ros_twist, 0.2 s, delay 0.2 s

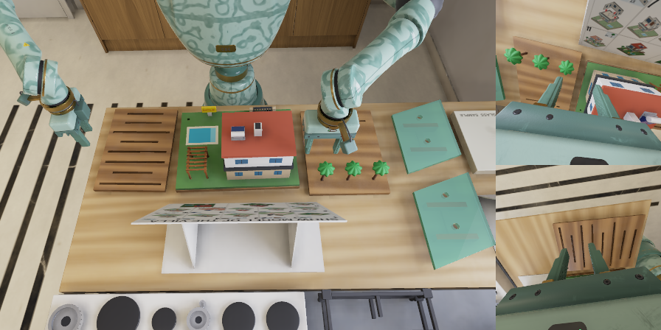R 439 -361 172, 0 0 -100, -99 -11 0, 38. L 507 243 198, 0 0 -100, 0 -100 0, 58. Base. Camera 938 73 878, -49 -1 -87, 1 100 -2

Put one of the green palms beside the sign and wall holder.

right_twist: {linear: {x: 0.000, y: 0.000, z: 0.000}, angular: {x: 0.00, y: 0.00, z: 0.00}}
right_gripper: {position: 0.038}
left_twist: {linear: {x: -0.010, y: 0.035, z: -0.156}, angular: {x: 0.00, y: 0.00, z: 0.00}}
left_gripper: {position: 0.058}
cmd_vel: {linear: {x: 0.000, y: 0.000}, angular: {z: 0.00}}
